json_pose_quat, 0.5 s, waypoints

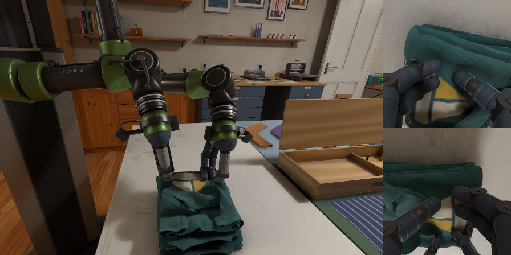R 440 171 98, 9 13 -99, -86 50 -1, 13, tips 0 -16 145, 12 14 146, -12 15 147. L 504 262 70, -3 -19 -98, 87 -48 6, 14, tips 0 16 146, 12 -15 146, -12 -15 147. Base. Camera 740 -55 362, -65 66 -37, 70 71 3
{"right": {"position": [0.440, 0.171, 0.098], "rotation": [0.072, -0.497, 0.864, 0.033], "gripper": 0.013, "thumb": [0.000, -0.016, 0.145], "index": [0.012, 0.014, 0.146], "middle": [-0.012, 0.015, 0.147]}, "left": {"position": [0.504, 0.262, 0.070], "rotation": [0.072, 0.858, 0.504, -0.061], "gripper": 0.014, "thumb": [0.000, 0.016, 0.146], "index": [0.012, -0.015, 0.146], "middle": [-0.012, -0.015, 0.147]}, "base": [0.000, 0.000, 0.000]}

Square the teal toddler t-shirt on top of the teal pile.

{"right": {"position": [0.440, 0.172, 0.068], "gripper": 0.014, "thumb": [0.000, -0.017, 0.145], "index": [0.012, 0.015, 0.147]}, "left": {"thumb": [0.000, 0.016, 0.145], "index": [0.012, -0.016, 0.147]}, "base": [0.000, 0.000, -0.001]}
